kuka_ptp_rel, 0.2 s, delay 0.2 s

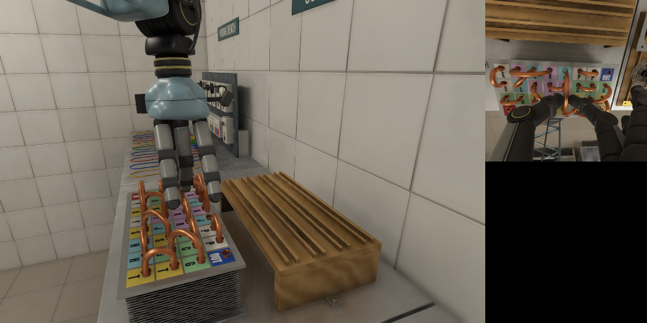R joints 74 107 70 117 -117 84 138, 562 -153 193, 0 -7 -100, 0 -100 7, 6, tips 0 -16 176, 30 116 164, 0 13 178, -30 116 164. Torso joints 932. Camera 512 -628 382, 31 89 -32, 94 -33 -2

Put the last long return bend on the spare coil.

PTP_REL {A1 0.46, A2 0.43, A3 -0.09, A4 -0.67, A5 0.54, A6 -1.17, A7 -1.11}
GRIP(0.0)
